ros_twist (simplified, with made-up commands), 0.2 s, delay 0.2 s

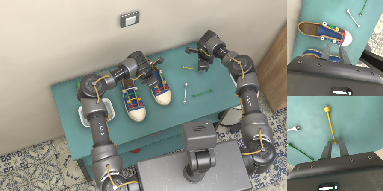R 650 -289 820, 0 0 -100, 94 -33 0, 24. L 576 -15 941, 7 -30 -95, -97 -24 0, 28. Base. Camera -175 261 2674, 37 -11 -92, -23 -97 3

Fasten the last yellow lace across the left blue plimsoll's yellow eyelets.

right_twist: {linear: {x: 0.000, y: 0.002, z: -0.001}, angular: {x: 0.00, y: 0.00, z: 0.00}}
right_gripper: {position: 0.000}
left_twist: {linear: {x: 0.000, y: 0.000, z: 0.000}, angular: {x: 0.00, y: 0.00, z: 0.00}}
left_gripper: {position: 0.028}
cmd_vel: {linear: {x: 0.000, y: 0.000}, angular: {z: 0.00}}
